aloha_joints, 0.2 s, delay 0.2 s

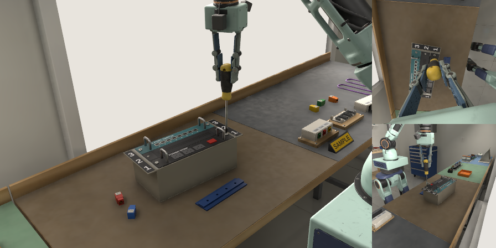R joints -21 38 -52 85 31 73 -144, 551 -124 292, 0 1 -100, -95 -32 0, 31. Torso joints 452. Base. Camera -154 602 639, 70 -57 -44, -65 -76 -6
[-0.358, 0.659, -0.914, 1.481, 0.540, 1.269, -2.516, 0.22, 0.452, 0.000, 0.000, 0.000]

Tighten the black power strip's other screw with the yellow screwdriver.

[-0.360, 0.662, -0.913, 1.490, 0.542, 1.259, -2.514, 0.00, 0.452, 0.000, 0.000, 0.000]
